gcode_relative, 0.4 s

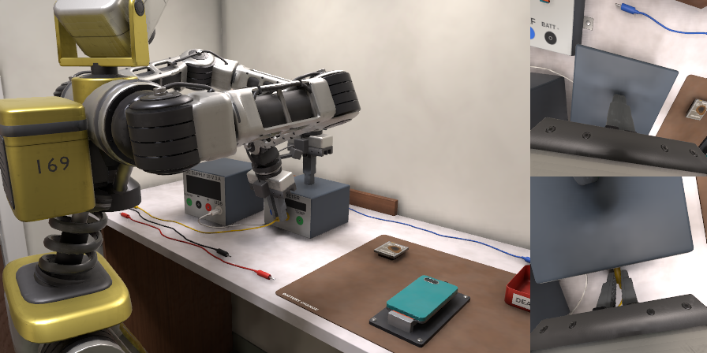R 445 67 54, 31 5 -95, 19 -98 0, 10. L 557 88 121, 2 0 -100, 20 -98 0, 0. Base. Camera -176 -770 435, 55 79 -26, 82 -57 0

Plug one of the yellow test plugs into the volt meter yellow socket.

T1 G91 G1 X8.0 Y2.0 Z0.5 A0.0 B0.0 C0.0 S0.0
T2 G91 G1 X0.0 Y0.0 Z0.0 A0.0 B0.0 C0.0 S0.3
